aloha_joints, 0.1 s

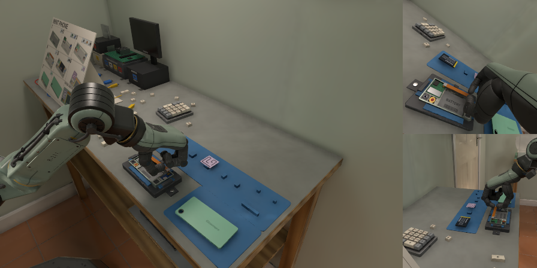R joints 59 1 129 25 -97 -30, 382 -307 28, 5 -1 -100, 95 -32 5, 0, tips 22 44 129, 25 66 131, 8 52 83, -13 50 73. Torso joints 554. Camera 40 -660 461, 67 48 -56, 58 -82 -2
[1.033, 0.016, 2.256, 0.433, -1.697, -0.519, 0.00, 0.022, 0.044, 0.129, 0.025, 0.066, 0.131, 0.008, 0.052, 0.083, -0.013, 0.050, 0.073, 0.554]

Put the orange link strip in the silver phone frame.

[1.034, 0.009, 2.253, 0.433, -1.688, -0.524, 0.00, 0.022, 0.046, 0.128, 0.025, 0.064, 0.130, 0.008, 0.052, 0.083, -0.013, 0.050, 0.073, 0.554]
